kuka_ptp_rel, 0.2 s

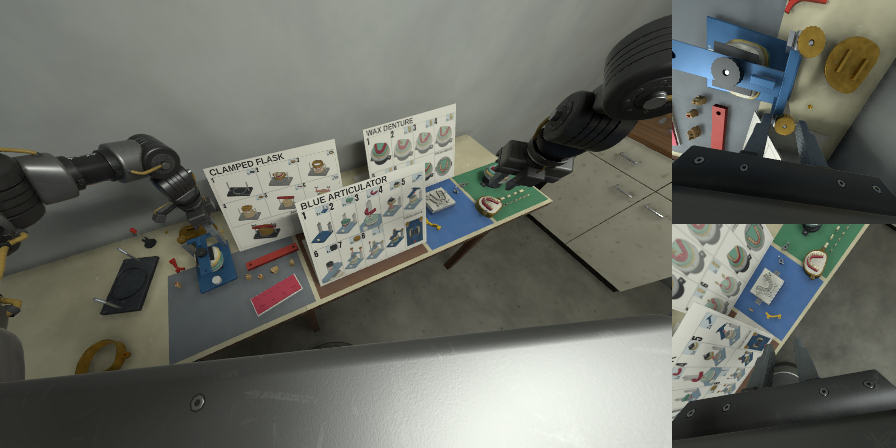R joints 130 62 -125 128 -78 -5 -4, 464 -434 342, 32 -14 -94, -40 -91 0, 26. L joints 85 39 -109 80 -67 0 65, 562 361 114, 0 0 -100, 92 40 0, 34. Torso joints 892. Base. Camera 121 -7 726, 56 -5 -83, -9 -100 0

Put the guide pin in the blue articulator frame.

R: PTP_REL {A1 0.08, A2 0.08, A3 0.00, A4 0.15, A5 -0.06, A6 -0.01, A7 0.07}
L: PTP_REL {A1 2.29, A2 1.12, A3 0.16, A4 1.66, A5 -2.10, A6 0.50, A7 -1.09}
L: GRIP(40.8)
